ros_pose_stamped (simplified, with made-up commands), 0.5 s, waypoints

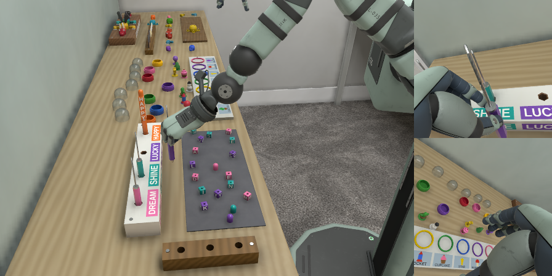R 546 -266 331, 0 0 -100, 97 -26 0, 81, tips 13 -10 103, 18 89 104, 3 90 105, -11 90 102. L 614 253 131, 38 -34 -86, -67 -74 0, 3, tips 13 -26 104, 13 -47 106, 6 -37 54, -8 -35 49. Base. Camera 361 940 600, 19 -82 -54, -98 -22 -1
right_pose: {position: {x: 0.5459, y: -0.2657, z: 0.3305}, orientation: {x: 0.793, y: 0.609, z: -0.001, w: 0.000}}
right_gripper: {position: 0.0806}
right_thumb: {thumb_x: 0.0125, thumb_y: -0.0103, thumb_z: 0.1033}
right_index: {index_x: 0.0178, index_y: 0.0890, index_z: 0.1043}
right_middle: {middle_x: 0.0033, middle_y: 0.0896, middle_z: 0.1053}
right_ring: {ring_x: -0.0106, ring_y: 0.0899, ring_z: 0.1022}
left_pose: {position: {x: 0.6136, y: 0.2528, z: 0.1306}, orientation: {x: 0.900, y: -0.346, z: 0.246, w: 0.096}}
left_gripper: {position: 0.0033}
left_thumb: {thumb_x: 0.0127, thumb_y: -0.0263, thumb_z: 0.1044}
left_index: {index_x: 0.0133, index_y: -0.0473, index_z: 0.1061}
left_middle: {middle_x: 0.0057, middle_y: -0.0371, middle_z: 0.0539}
left_ring: {ring_x: -0.0084, ring_y: -0.0348, ring_z: 0.0485}
base: {forward: 0.0000, left: 0.0000, turn_left: 0.000}

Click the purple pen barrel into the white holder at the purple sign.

right_pose: {position: {x: 0.5462, y: -0.2662, z: 0.3302}, orientation: {x: 0.793, y: 0.609, z: -0.001, w: 0.001}}
left_pose: {position: {x: 0.6985, y: 0.2060, z: 0.1264}, orientation: {x: 0.902, y: -0.346, z: 0.240, w: 0.094}}
left_gripper: {position: 0.0000}
left_thumb: {thumb_x: 0.0137, thumb_y: -0.0343, thumb_z: 0.1024}
left_index: {index_x: 0.0145, index_y: -0.0391, index_z: 0.1036}
left_middle: {middle_x: 0.0057, middle_y: -0.0371, middle_z: 0.0538}
left_ring: {ring_x: -0.0084, ring_y: -0.0343, ring_z: 0.0492}
base: {forward: 0.0001, left: -0.0001, turn_left: -0.001}
